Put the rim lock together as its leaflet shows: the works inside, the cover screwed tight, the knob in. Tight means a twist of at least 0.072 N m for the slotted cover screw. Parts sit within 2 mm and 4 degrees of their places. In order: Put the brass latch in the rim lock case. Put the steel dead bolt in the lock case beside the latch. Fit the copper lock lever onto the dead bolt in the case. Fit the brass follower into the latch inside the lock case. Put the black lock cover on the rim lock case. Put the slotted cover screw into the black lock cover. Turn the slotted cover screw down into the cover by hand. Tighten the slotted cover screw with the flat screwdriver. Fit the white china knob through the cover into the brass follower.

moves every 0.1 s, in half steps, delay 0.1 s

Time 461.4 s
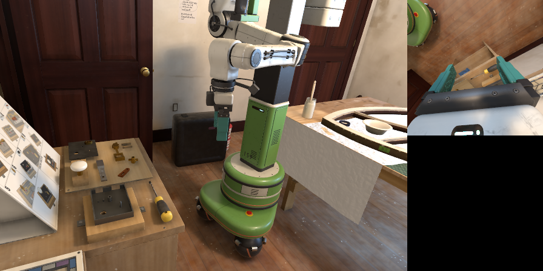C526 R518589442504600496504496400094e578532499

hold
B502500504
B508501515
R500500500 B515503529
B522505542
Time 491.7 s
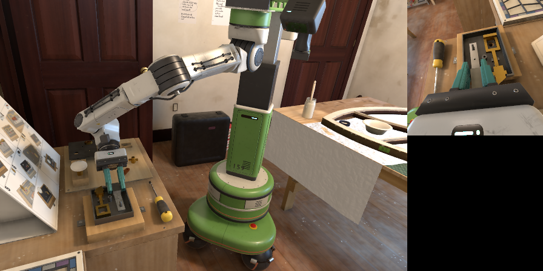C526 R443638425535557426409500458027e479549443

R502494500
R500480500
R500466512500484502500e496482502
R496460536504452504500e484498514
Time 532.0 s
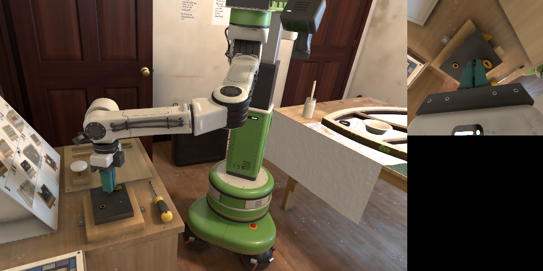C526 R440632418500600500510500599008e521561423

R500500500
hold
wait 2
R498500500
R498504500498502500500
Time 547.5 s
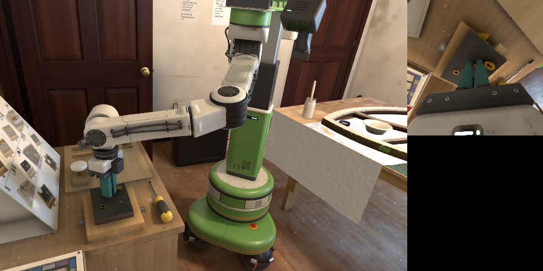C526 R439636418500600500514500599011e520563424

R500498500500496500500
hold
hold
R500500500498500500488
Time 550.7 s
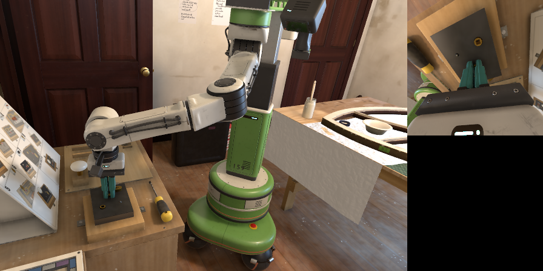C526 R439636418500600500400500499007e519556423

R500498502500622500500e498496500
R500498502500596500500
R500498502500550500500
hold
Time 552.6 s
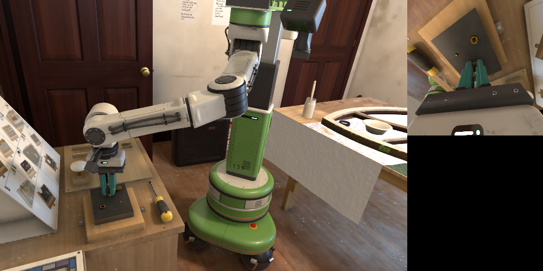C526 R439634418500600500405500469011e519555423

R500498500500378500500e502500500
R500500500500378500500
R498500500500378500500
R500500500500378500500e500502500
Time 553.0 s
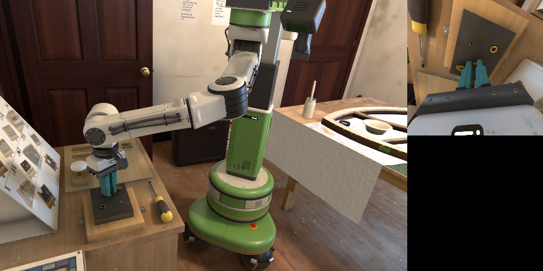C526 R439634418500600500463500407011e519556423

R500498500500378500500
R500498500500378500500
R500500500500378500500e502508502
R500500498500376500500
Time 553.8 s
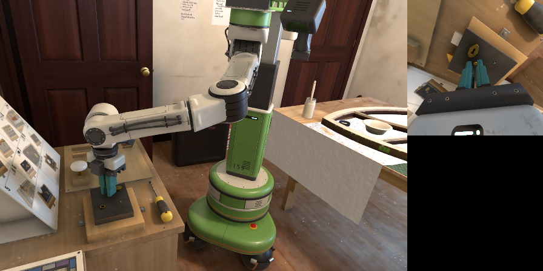C526 R439634418500600500596500471011e520557423

R500500500500378500500e500502500
R500500500500378500500
R500498500500378500500
R500502500500380500500e502508502
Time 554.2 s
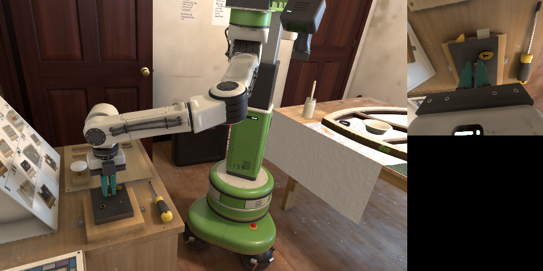C526 R439634418500600500583500555011e520558423

R502514502500382500500
R500516500500408500500
R500510500500452500500
hold
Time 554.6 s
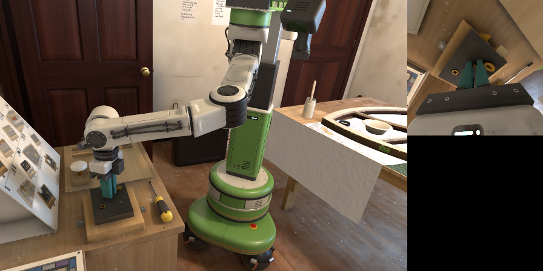C526 R439636418500600500519500598011e520562424

hold
hold
R500500502500500500488
hold
hold
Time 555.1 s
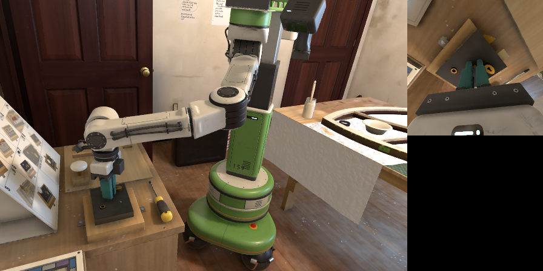C526 R439636418500600500513500599011e520562424

hold
hold
hold
R502498500500508500500
R500498500500548500500e500490498
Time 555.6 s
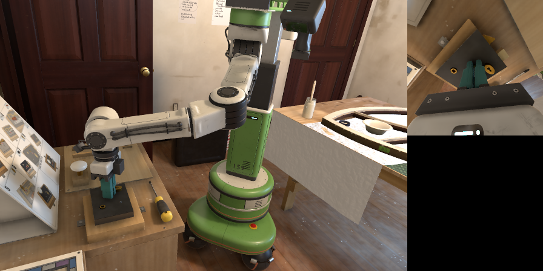C526 R439636418500600500513500599008e520562424

R500498500500592500500
R500498500500616500500e498488498
R500498498500622500500
R500498498500622500500e498488498
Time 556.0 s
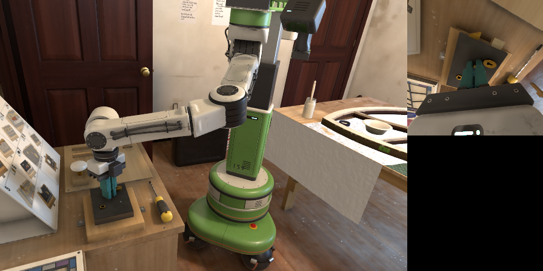C526 R439636418500600500562500578008e520561424

R500498498500620500500
R498498498498620500500
R498498498498622502500e498492498
R498498498500622502500
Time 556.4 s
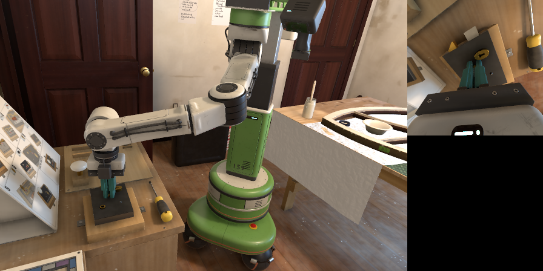C526 R439636418500600500600500491008e520559423

R498498498500622500500e498492500
R498498498500620500500
R498498500498620502500e496490498
R496498500498622502500
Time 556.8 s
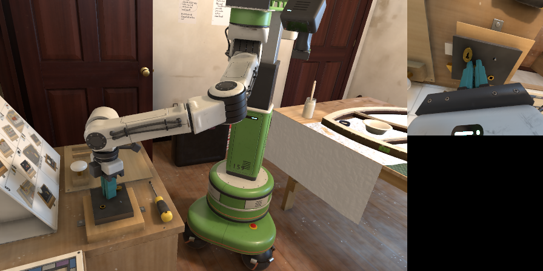C526 R439637418500600501558500418007e519558423

R496498500500622502500
R496498500500622500500e496494500
R498498500500622500500
R498498500500622502500e498490498
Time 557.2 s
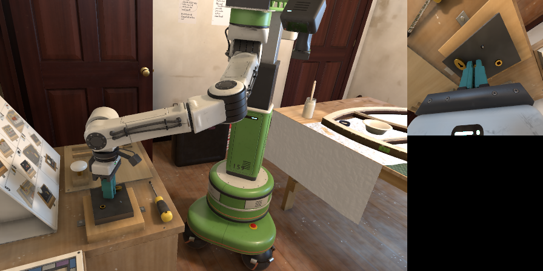C526 R440637418501600500474501403007e519557423

R498498502500620502500
R498498502500620502500
R498498502500622500500e498494500
R498498502500622500500
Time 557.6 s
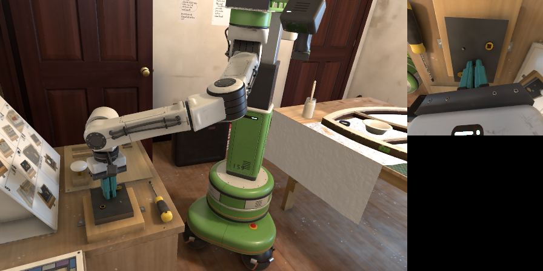C526 R439637418500600500410500457007e519556423

R498498502500622500500e498494500
R500498502500622500500
R500498502500614500500e500496500
R500498502502572500500
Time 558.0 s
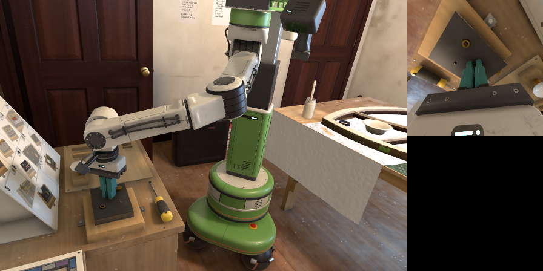C526 R439637418500600499409501542007e518555423

R500498502502528500500
hold
hold
R500498502500500500510
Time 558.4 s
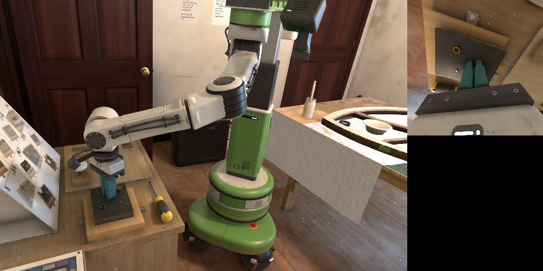C526 R439637418500600500421500561007e518555423

R500498502500500500504
hold
hold
R500498500500492500500
R500490500500454500500
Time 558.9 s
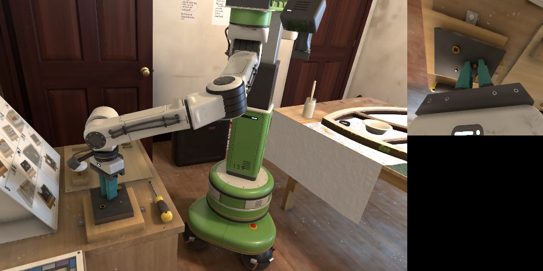C526 R439636418500600500420500559011e518555423

R500482500500410500500e502490498
R500484500500386500500e502490498
R500494500500378500500e502498500
R500500500500376500500
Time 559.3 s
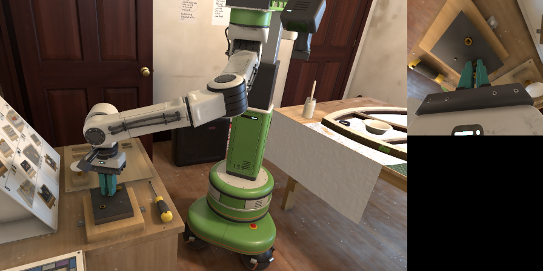C526 R439634418500600500400500490011e519554423

R500500500500376500500e500502500
R500500500500378500500
R500498500500378500500e500502500
R500498500500376500500
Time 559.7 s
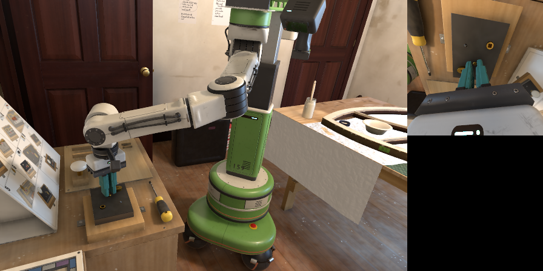C526 R439634418500600500436500423011e519555423

R500498500500376500500e500500500
R500500500500378500500
R500500500500378500500e500502500
R500500500500376500500
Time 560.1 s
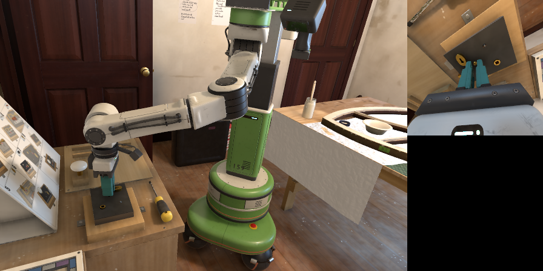C526 R439634418500600500529500404011e519556423

R500498500500376500500e500502500
R502498500500376500500
R502498500500378500500e502502500
R500500500500378500500
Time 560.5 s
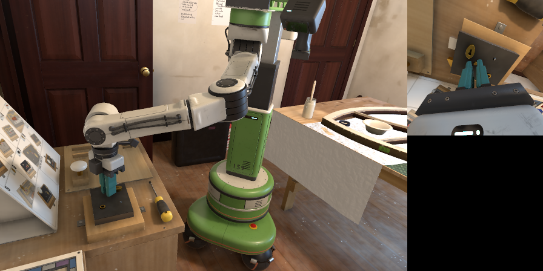C526 R439634418500600500593500463011e520556423

R500500500500376500500e500502500
R500500500500376500500
R500498500500376500500e500502500
R500500502500376500500
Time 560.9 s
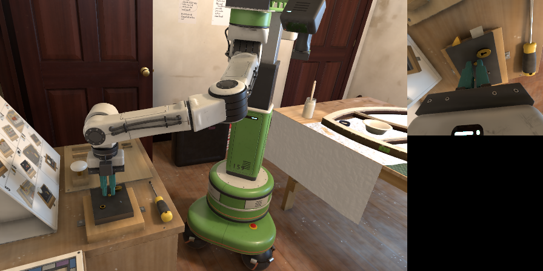C526 R439634418500600500587500548011e520557423

R502502502500378500500
R502510500500380500500e504510502
R500516500500390500500
R500514500500430500500
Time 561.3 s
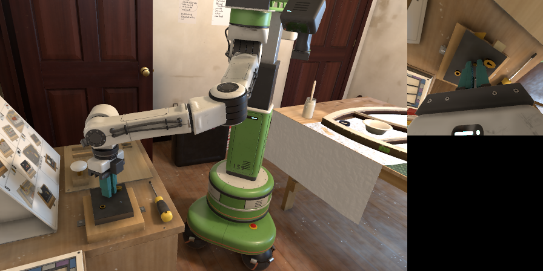C526 R439636418500600500522500598011e520560423

R500506502500472500500
hold
hold
hold
R500498500498500500488
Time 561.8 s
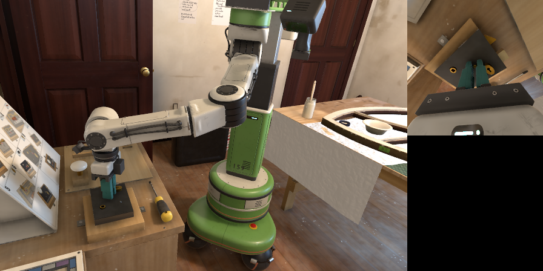C526 R439637418500600500509500600011e520561424

hold
hold
hold
hold
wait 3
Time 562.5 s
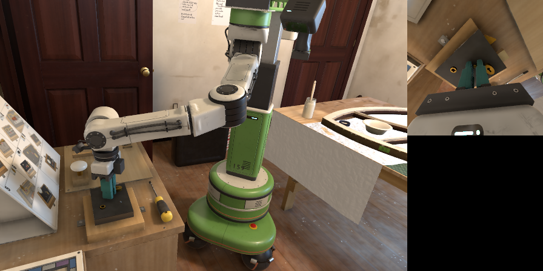C526 R439636418500600499509501600011e520560424

hold
hold
R500500500500528500500
R500500500502574500500e500496500
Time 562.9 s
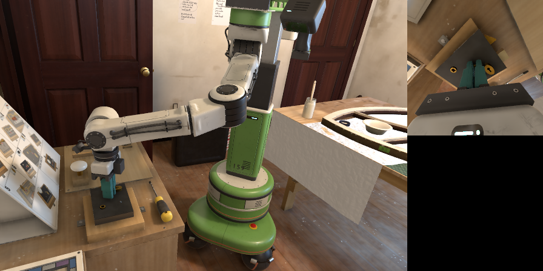C526 R439636418500600499509501600007e520560424

R500500500502608500500
R500500500500620500500e500490498
R500500500500622500500
R500500500500622500500e498490498
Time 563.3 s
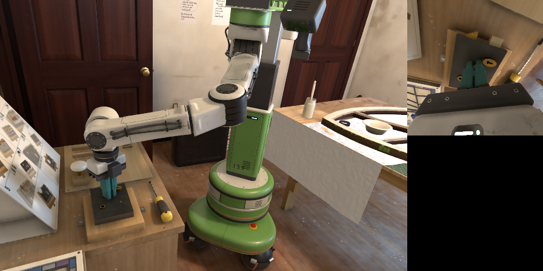C526 R439636418500600500576500565007e520559423

R498500498500622500500
R498500498500622500500e498494500
R498500498500622500500
R498500500500622502500e498490498
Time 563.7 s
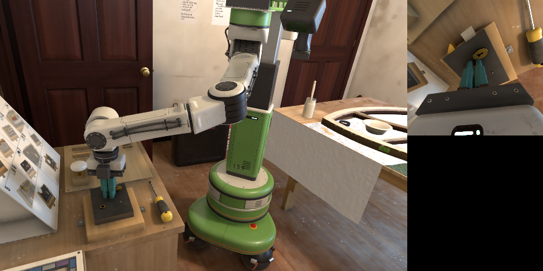C526 R439637418500600500598500483007e519558423

R498500500500622502500
R498500500498622500500
R498500500498622500500e498496500
R498500500500622500500
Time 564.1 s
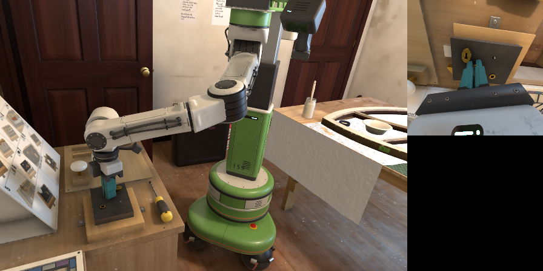C526 R439637418500600500550500413007e519557423

R498500500500622500500e498494500
R498500500500622502500
R498500500500622502500e498496500
R498500502500622500500
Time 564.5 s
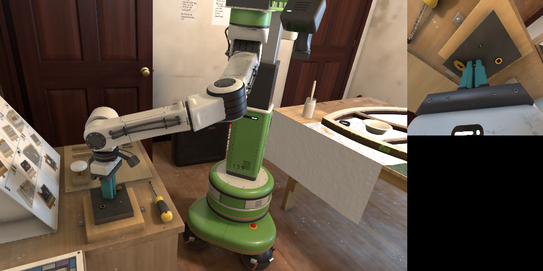C526 R439637418500600500465500406007e519556423

R498500502500622500500e496496500
R498500502500622500500
R498500502500622502500e500492498
R498500502500622502500
